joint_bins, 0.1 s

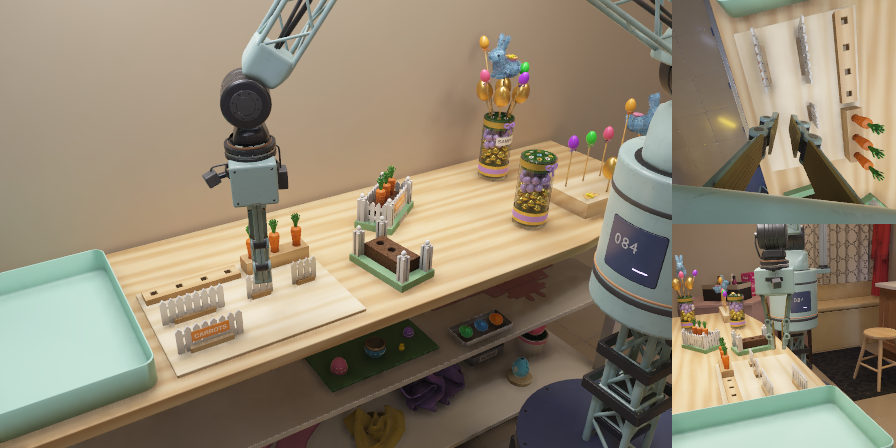R joints 22 53 93 -1 35 -2, 810 -318 885, -2 0 -100, -34 -94 1, 22. Torso joints 203. Base. Camera 1193 645 1543, -43 -76 -48, -87 50 0

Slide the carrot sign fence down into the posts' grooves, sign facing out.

125 133 115 126 137 119 32 128 128 128 128
